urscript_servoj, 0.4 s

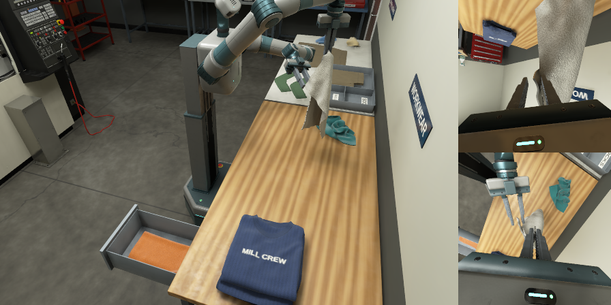R joints 140 14 -121 74 139 -93 117, 602 -86 1400, 0 0 -100, 94 35 0, 7. L joints 73 25 -67 134 35 -62 67, 536 -126 1242, 50 -81 -31, 78 58 -24, 36. Torso joints 791. Base. Camera 640 -1539 1941, -27 73 -63, 94 33 -2
servoj([2.4492, 0.2496, -2.1060, 1.2969, 2.4324, -1.6147, 2.0436]) # right
rq_move(242) # right
servoj([1.2733, 0.4340, -1.1765, 2.3468, 0.6141, -1.0759, 1.1635]) # left
rq_move(183) # left
set_torso([0.791])
set_base([0.000, 0.000, 0.0000])

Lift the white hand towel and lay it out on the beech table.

servoj([2.4495, 0.2491, -2.1065, 1.2961, 2.4327, -1.6150, 2.0451]) # right
rq_move(246) # right
servoj([1.2710, 0.4324, -1.1772, 2.3409, 0.6113, -1.0721, 1.1605]) # left
set_base([0.000, 0.000, 0.0003])
